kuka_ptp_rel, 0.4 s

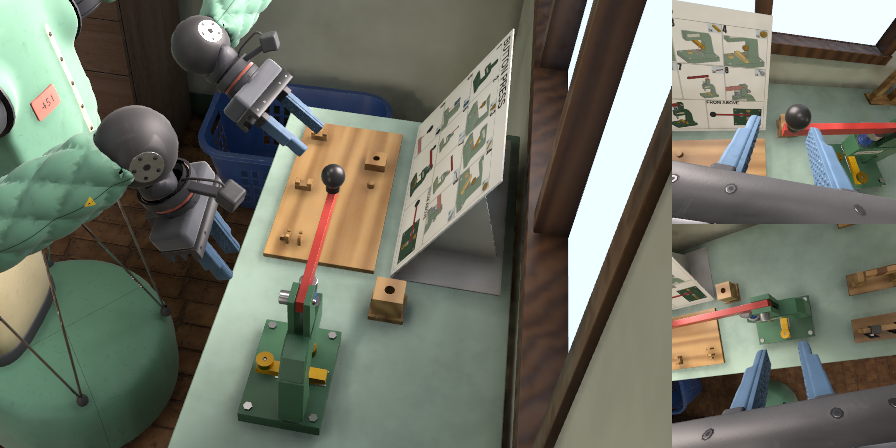R joints -23 103 51 117 107 -86 36, 624 -478 336, 37 14 -92, 5 -99 -13, 31. L joints 113 18 -91 122 -127 86 95, 661 -168 286, 82 -20 -53, -24 -97 0, 49. Torso joints 507. Base. Camera 869 -1140 1122, -11 69 -72, 98 19 3

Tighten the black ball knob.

R: PTP_REL {A1 -0.08, A2 -0.12, A3 -0.07, A4 -0.10, A5 -0.05, A6 0.05, A7 -0.17}
L: PTP_REL {A1 2.22, A2 6.27, A3 2.34, A4 6.75, A5 3.61, A6 1.40, A7 -0.42}
